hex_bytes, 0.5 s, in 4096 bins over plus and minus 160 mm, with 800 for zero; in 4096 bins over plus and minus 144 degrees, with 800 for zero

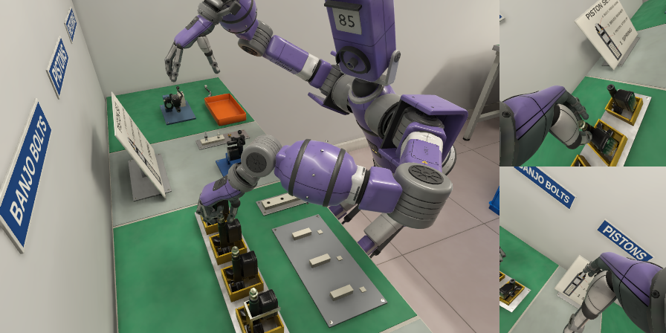R -159 309 844, 0 100 0, -94 0 -35, 96, tips 15 -12 123, 21 106 124, 4 106 125, -13 107 122. L -90 560 555, 1 100 0, 99 -1 -13, 24, tips 15 -29 124, 24 -66 126, 6 -69 125, -10 -41 63. Base. Camera 1491, -2 59 80, 100 4 0

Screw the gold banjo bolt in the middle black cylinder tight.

8008008008008008000008008008008008008008008008008008008008137E980C80380A49EC7C8008008008008008007FE8557FE8007FE818800800800
